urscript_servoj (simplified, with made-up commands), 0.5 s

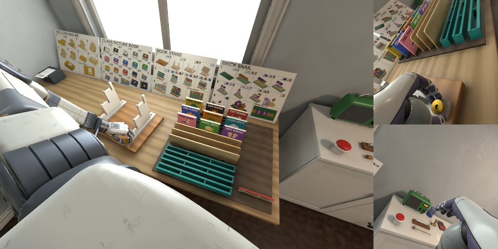R joints -28 64 31 130 36 -43 37, 501 -405 377, 53 0 -85, 85 0 53, 96, tips 15 -12 123, 21 106 124, 4 106 125, -13 107 122, -28 104 102. L joints -24 93 -48 83 26 32 35, 261 561 52, 0 0 -100, -82 58 -1, 24, tips 16 -27 124, 23 -66 125, 6 -66 125, -10 -40 63, -21 -39 57. Torso joints 806. Base. Head 37 52. Camera 110 45 750, 49 36 -79, 60 -80 0
right: servoj([-0.4961, 1.1220, 0.5336, 2.2737, 0.6353, -0.7484, 0.6519])
right: rq_move(0)
right: set_thumb([0.015, -0.012, 0.123])
right: set_index([0.021, 0.106, 0.124])
right: set_middle([0.004, 0.106, 0.125])
right: set_ring([-0.013, 0.107, 0.122])
right: set_little([-0.028, 0.104, 0.102])
left: servoj([-0.4179, 1.6220, -0.8340, 1.4554, 0.4560, 0.5597, 0.6149])
left: rq_move(191)
left: set_thumb([0.016, -0.027, 0.124])
left: set_index([0.023, -0.066, 0.125])
left: set_middle([0.006, -0.066, 0.125])
left: set_ring([-0.010, -0.040, 0.063])
left: set_little([-0.021, -0.039, 0.057])
set_torso([0.806])
set_base([0.000, 0.000, 0.0000])
set_head([0.6376, 0.9139])

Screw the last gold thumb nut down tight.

right: servoj([-0.4960, 1.1231, 0.5324, 2.2702, 0.6366, -0.7456, 0.6511])
left: servoj([-0.2291, 1.4533, -0.6783, 1.2256, -0.5278, 1.0001, 0.8214])
left: rq_move(242)
left: set_thumb([0.015, -0.041, 0.121])
left: set_index([0.023, -0.062, 0.124])
left: set_middle([0.006, -0.062, 0.123])
left: set_ring([-0.010, -0.040, 0.060])
left: set_little([-0.020, -0.040, 0.055])
set_base([0.000, 0.000, -0.0003])
